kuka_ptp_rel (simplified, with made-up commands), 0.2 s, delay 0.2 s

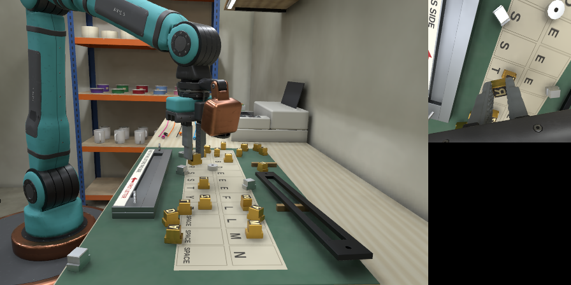R joints 22 1 110 1 68 20, 607 -220 90, 0 1 -100, 67 74 1, 19. Camera 777 -855 263, -19 96 -22, 98 20 3

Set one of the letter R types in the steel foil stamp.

PTP_REL {A1 3.75, A2 0.42, A3 0.75, A4 -0.34, A5 -0.93, A6 4.92}
GRIP(0.1)
